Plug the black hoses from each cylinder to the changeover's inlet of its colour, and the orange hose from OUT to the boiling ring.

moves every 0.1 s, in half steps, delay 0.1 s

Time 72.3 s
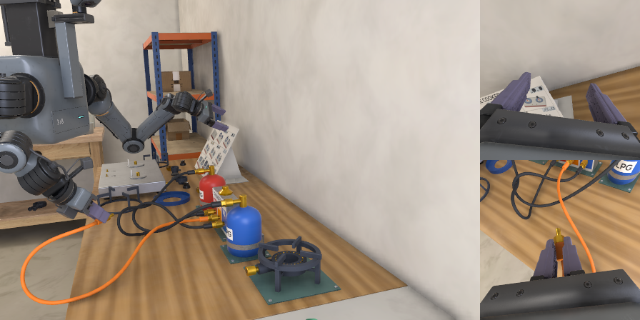C513 R406592499540570559582501443015e310513444 L482553688578543545512560421094e374574701

R575500422497530499500
R581506424498532501500
R583512430500532500500
R586518437498530501500
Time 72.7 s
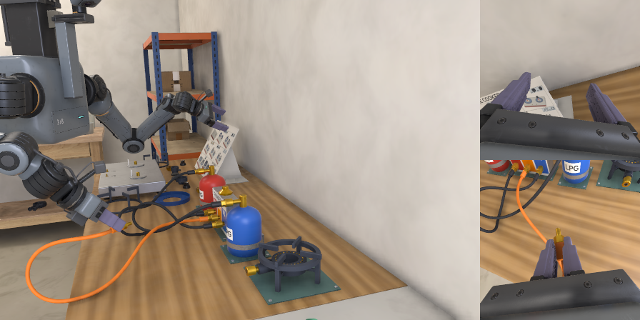C513 R423592481552571548567501426015e317513442 L482553688578544545512560421094e374574701

R587528450498528501500
R592536461498524501500
R592546476498522501500
R589554490498522501500
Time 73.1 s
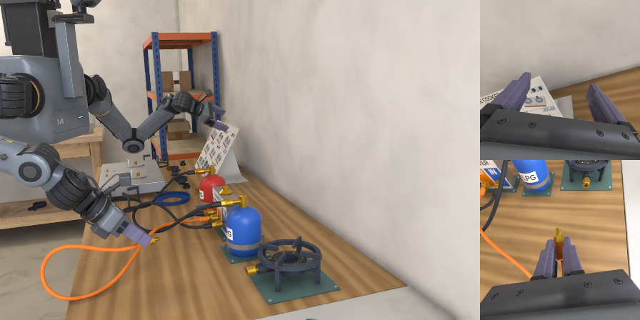C513 R443598469560571536551501414015e332515440 L482553688578544545512560421094e374574701

R587558500498524501500
R587558504499524503500e598520515
R588556508499518503500
R590550512498512501500
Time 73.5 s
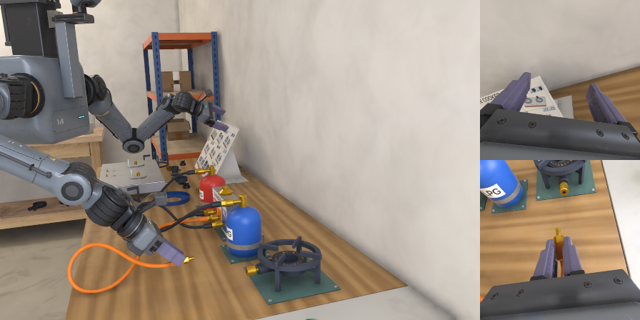C513 R465611468565572524533501406015e359521443 L482553688578544545512560421094e375574701

R577544517
R562534517
R545524513
R533516510
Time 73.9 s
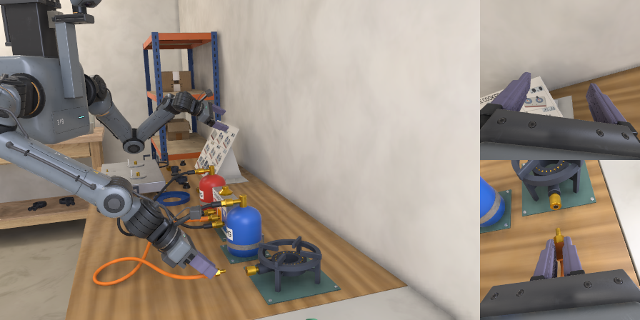C513 R480619471565573521530501405015e371526448 L482553688578543545512560421094e375574701

R517508504
R504502500
hold
hold
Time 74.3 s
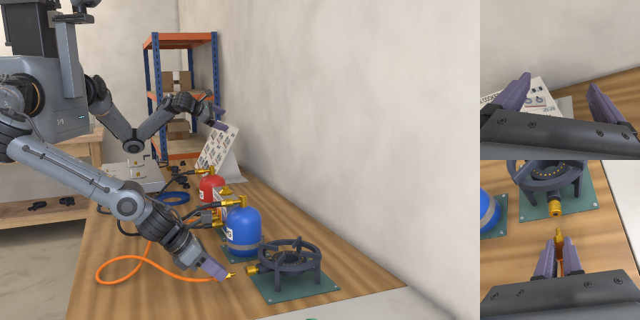C513 R484621472565573521530501405015e376528451 L482553688578543545512560421094e375574701

hold
hold
R510498504
R521498508497500499500
R528496510
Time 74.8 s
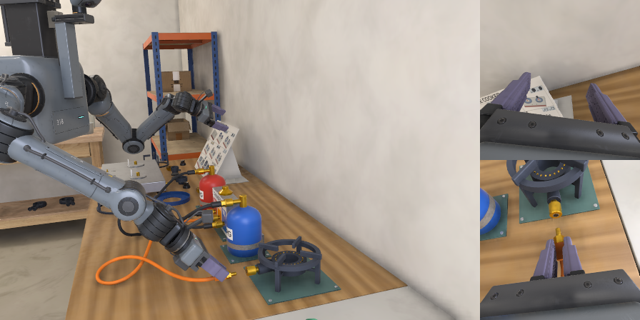C513 R485621473565573521530501405015e377528451 L482553688578544545512560421094e375574701

R529498507
R525498509
R520498507
R516498506
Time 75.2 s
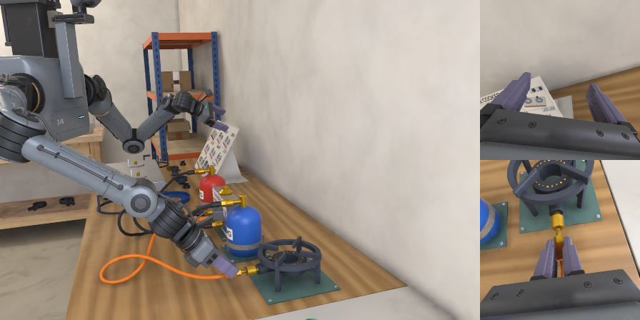C513 R491621475565573520530500405016e381529454 L482553688578544545512560421094e375574701

R516496506
hold
hold
hold
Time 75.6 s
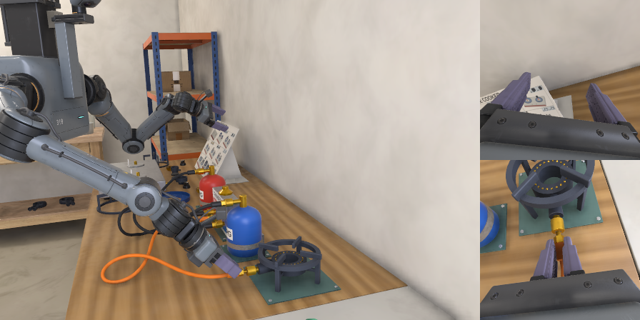C513 R492621475565573520530499404015e383529455 L482553688578544545512560421094e375574701

R517494510
R528492514502500495500
R531490517
R535488520
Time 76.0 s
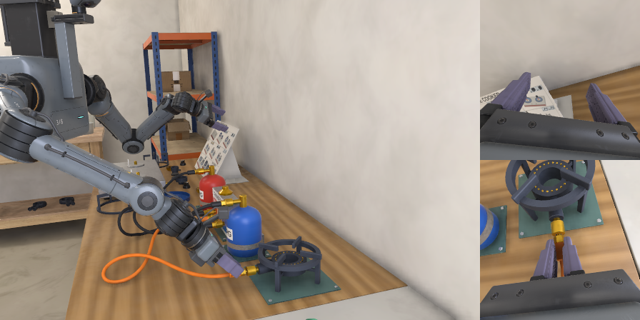C513 R494621475565573519529499404015e384530456 L481553688578544545512560421094e375574701

R540486522503498492500
R540484522
R537484521
hold
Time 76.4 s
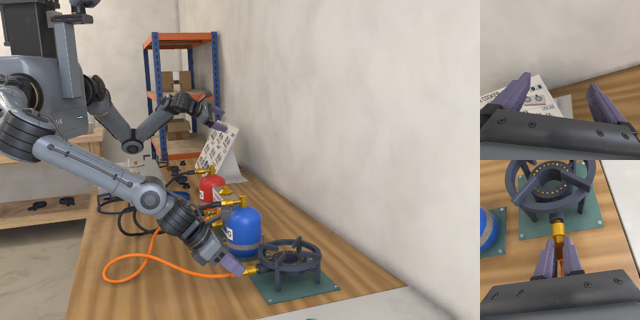C513 R495621476565574519529499404015e386530457 L481554687578544545512560421094e375574701

hold
R524486516503498492500
R513490510
R504492505502498495500
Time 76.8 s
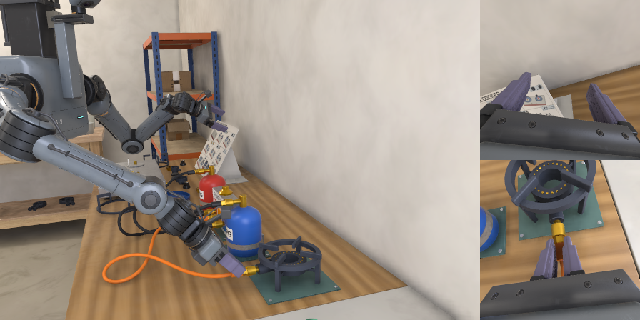C513 R495621476565574519529499404015e386530457 L481554688578544545512560421094e374574701

R496496502
R494496502
R494496502502498499515
hold
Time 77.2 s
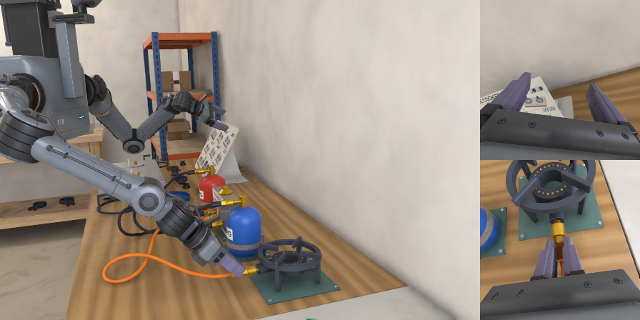C513 R495621476566573519529499404015e384530456 L482553688578543545512560421094e374574701

hold
hold
hold
hold
R500500500
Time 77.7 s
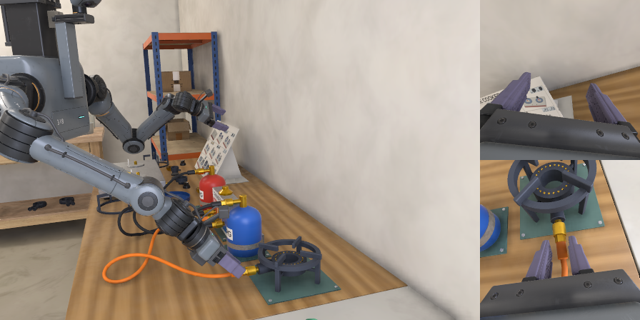C513 R494620476566573520530499404030e384530456 L482553688578544545512560421094e374574701

hold
hold
hold
R492486497
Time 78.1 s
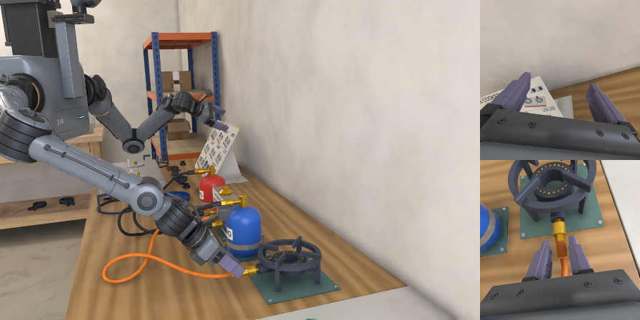C513 R494620476566573520530499405030e384530456 L482553688578544545512560421094e374574701

R482468494e479474481
R471452488e464466472
R462446488e456466469
R453438487
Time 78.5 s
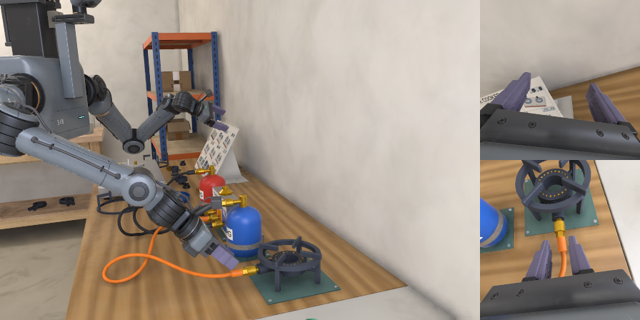C513 R489613474566573520530499404030e379526452 L482553688578543545512560421094e375574701

R445434484
R442432481
R442436481
R448446485
